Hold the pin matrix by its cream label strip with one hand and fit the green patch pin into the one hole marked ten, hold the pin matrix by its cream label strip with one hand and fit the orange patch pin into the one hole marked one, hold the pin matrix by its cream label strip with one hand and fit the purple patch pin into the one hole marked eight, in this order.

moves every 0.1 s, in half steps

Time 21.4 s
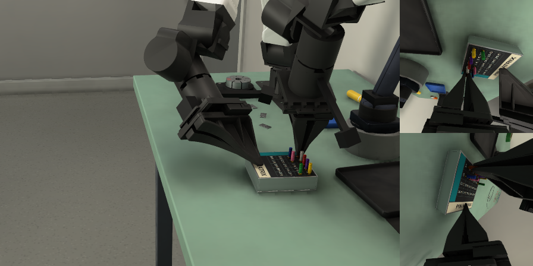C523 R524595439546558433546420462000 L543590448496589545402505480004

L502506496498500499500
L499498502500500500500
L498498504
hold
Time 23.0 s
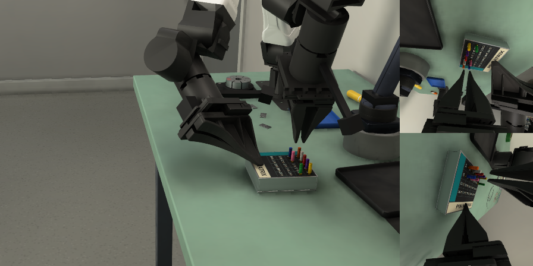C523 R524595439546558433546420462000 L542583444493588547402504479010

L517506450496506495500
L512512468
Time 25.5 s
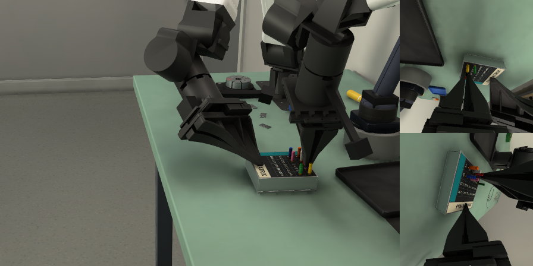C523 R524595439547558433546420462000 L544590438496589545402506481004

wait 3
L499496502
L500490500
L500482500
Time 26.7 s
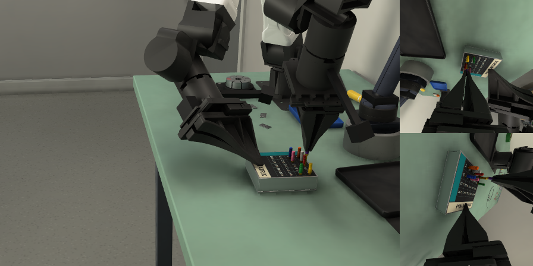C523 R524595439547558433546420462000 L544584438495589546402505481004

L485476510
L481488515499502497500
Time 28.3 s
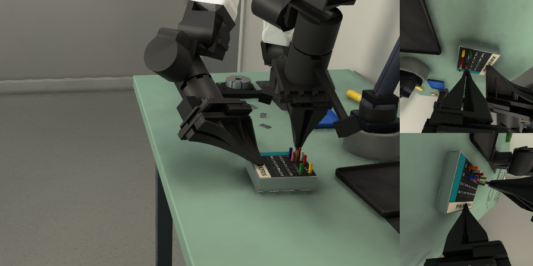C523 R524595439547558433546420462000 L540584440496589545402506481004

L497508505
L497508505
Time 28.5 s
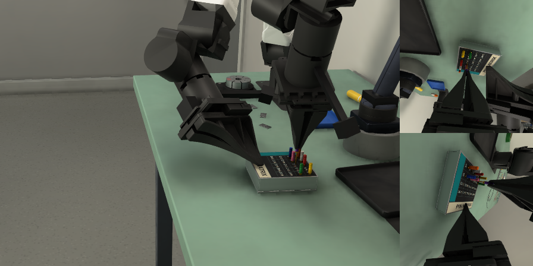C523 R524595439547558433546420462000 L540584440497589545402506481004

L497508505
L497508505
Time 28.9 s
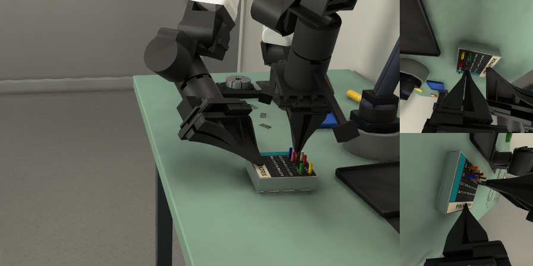C523 R524595439547558433546420462000 L540585441497589545402506481004

hold
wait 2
L498508504
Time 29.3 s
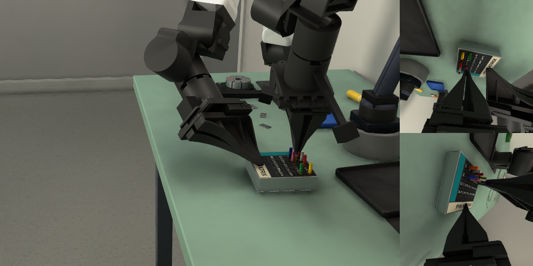C523 R524595439547558433546420462000 L540585441496589545402506481004

L498514504
L498520504
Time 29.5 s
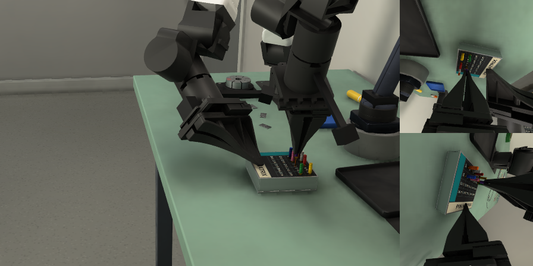C523 R524595439547558433546420462000 L540586441496589545402506481004

L496522503
L499526497498502499500
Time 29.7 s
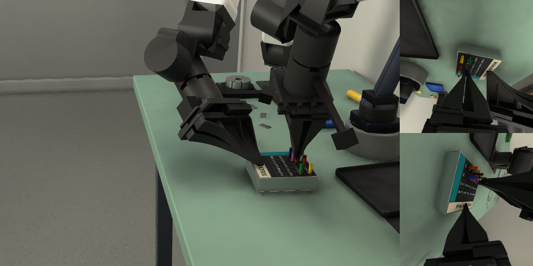C523 R524595439547558433546420462000 L540588440496589545402506481004

L504526493496502498500
L505524491
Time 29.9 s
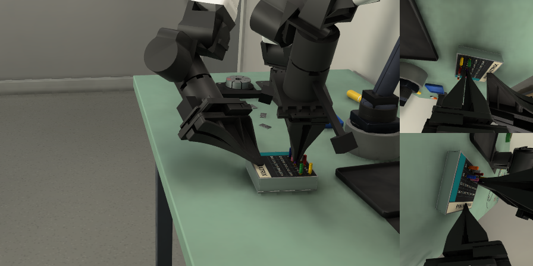C523 R524595439547558433546420462000 L540590440497589545402506481004

L504516493
L501508498500502500500
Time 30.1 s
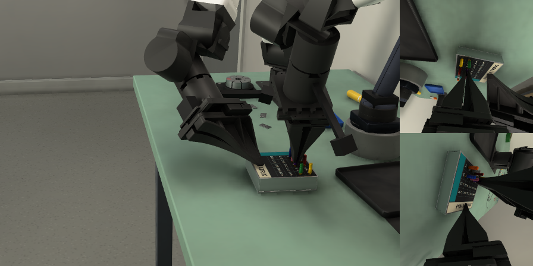C523 R524595439547558433546420462000 L541590441497589545402506481004

L500502504502502501500
L499502506
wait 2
R490570549537502520500 L496502503502500501510
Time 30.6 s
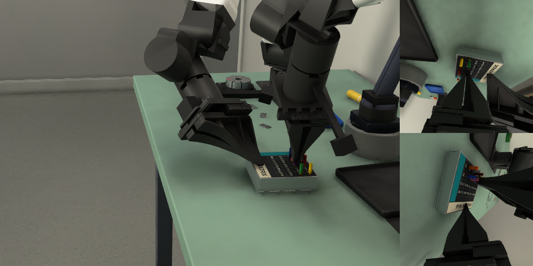C523 R524595439547558433546420462000 L541590441497589545402506482008

R489554537527502517500 L496500503502500501506
R490540524518502517500 L496488503
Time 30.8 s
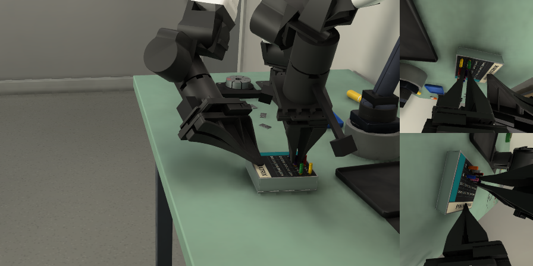C523 R524595438547558433546420462000 L540590441497589545402506481009

R492528516511502513500 L498472504502502501506
R495514509506500510500 L498448499
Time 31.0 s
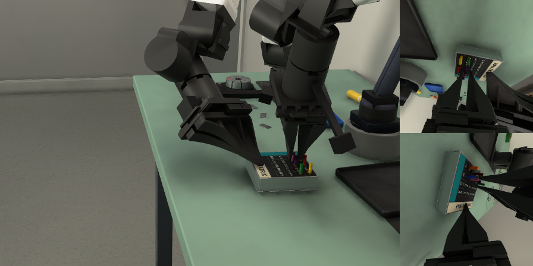C523 R524594438546557432546419463000 L539588441495589546402505481015

R498502504501498507500 L504430488500502500530
R499494502500498504500 L508424459
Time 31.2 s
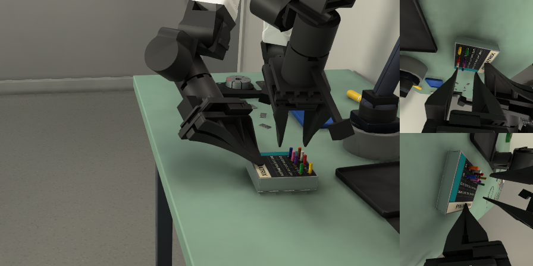C523 R524593438546557432547419464000 L538582442493588548402503481043

R500486500 L511428429496502495525
R500476500501498503500 L512448405
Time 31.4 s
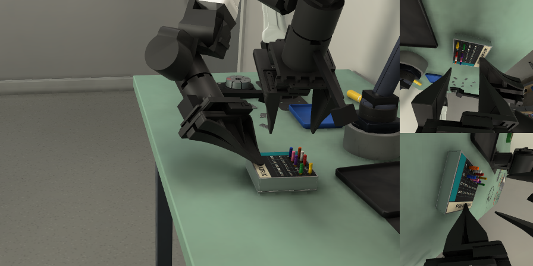C523 R524593438546557432547419465000 L537577439491587548402502479062

R500464500501500503510 L516466398494506490513
R502446505499500502508 L520484407
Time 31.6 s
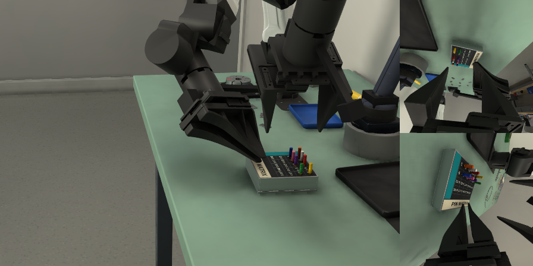C523 R524590437546557432548419465008 L536573429491588546403502477075

R505432516502500501527 L521492423
R512428541 L521496452
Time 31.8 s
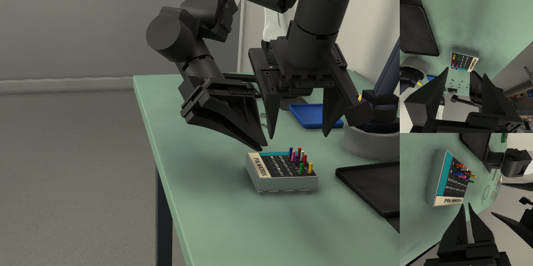C523 R524586437546556431548419466010 L536573424492589546403503477075

R522436569505500498540 L518498475
R530456588506498497527
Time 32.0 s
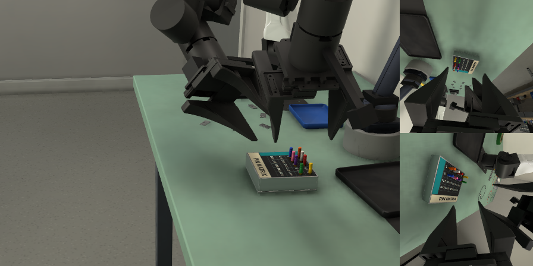C523 R525579442545556430549420466059 L538573421495589545402505479075

R531476596506498497525
R531488587
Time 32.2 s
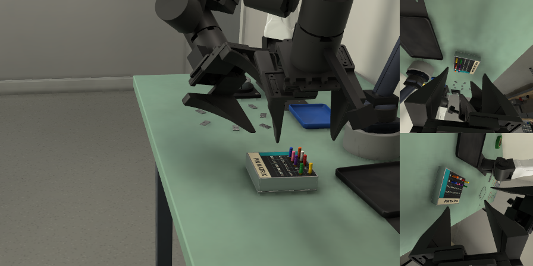C523 R526577447544557431549420465075 L538573421495589545402505480075

R528494574
R523496551
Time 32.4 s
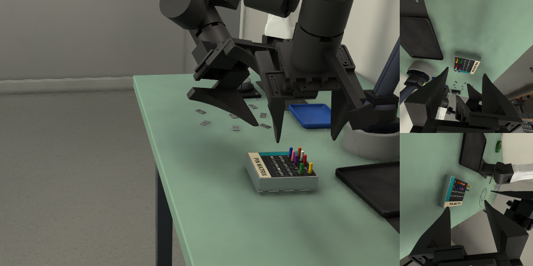C523 R528577454545558432548420464075 L538573421496589545402505481075

hold
hold
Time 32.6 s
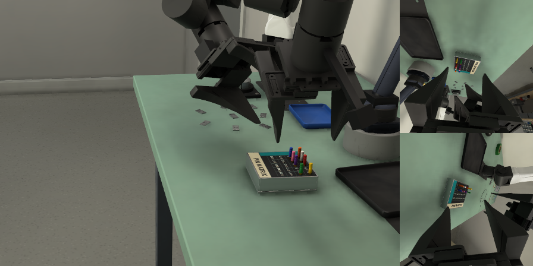C523 R529577456545558432548420464075 L538573421496589545402505481075

hold
hold
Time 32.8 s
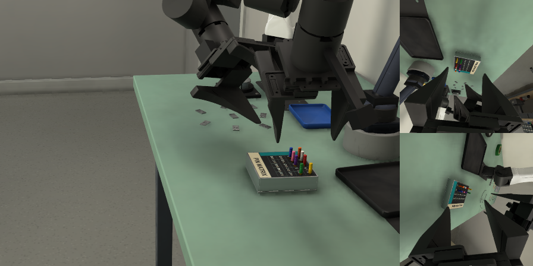C523 R529577456545558432548420464075 L538573421496589545402505481075

hold
hold
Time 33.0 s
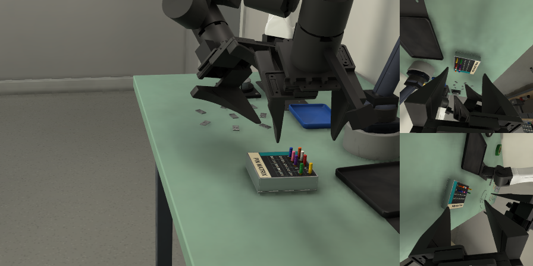C523 R529577456545558432548420464075 L538573421496589545402505481075

hold
hold
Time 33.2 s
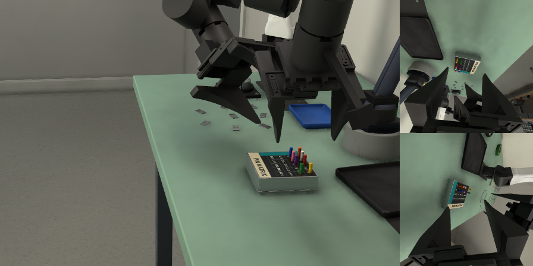C523 R529577456545558432548420464075 L538573421496589545402505481075

hold
hold
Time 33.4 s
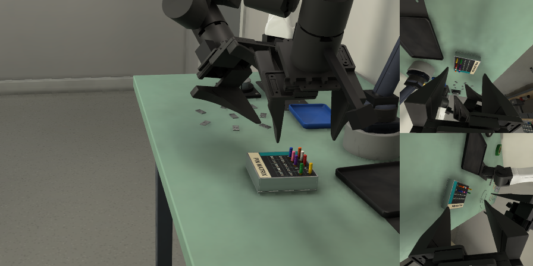C523 R529577456545558432548420464075 L538573421496589545402505481075

done
